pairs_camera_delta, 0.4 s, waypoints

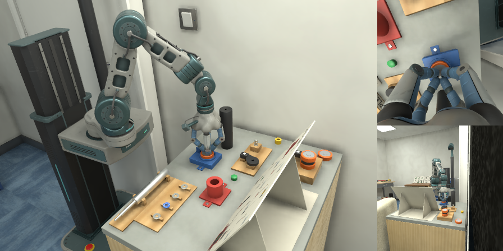R 73 82 1178, 9 85 52, 6 -52 85, 10, tips 0 -16 156, 17 0 156, 0 12 154, -13 0 154. Base. Camera 744, -9 -85 -52

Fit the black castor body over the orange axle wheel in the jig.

position x=+0 y=-3 z=-2 rotation rx=+0.1 ry=+0.1 rz=-0.2 grip=+19 thumb thumb_x=+0 thumb_y=-8 thumb_z=+0 index index_x=+7 index_y=+0 index_z=+0 middle middle_x=+0 middle_y=+11 middle_z=+3 ring ring_x=-10 ring_y=+0 ring_z=+3 | base forward=+0 left=+0 turn_left=+0.0
